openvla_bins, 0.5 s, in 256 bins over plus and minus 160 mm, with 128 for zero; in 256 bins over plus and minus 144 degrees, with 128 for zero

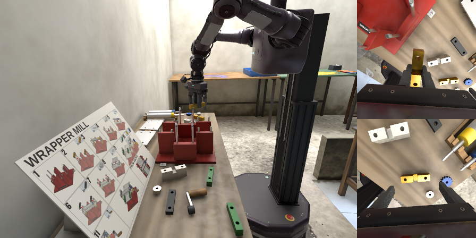R 124 -82 1253, 5 94 34, -71 -21 67, 105. L 100 -74 1022, 5 94 34, -52 -27 81, 22. Base. Camera 440, -4 -94 -34

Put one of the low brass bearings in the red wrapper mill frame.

129 147 130 128 128 128 243 85 113 64 129 152 137 21 128 128 128
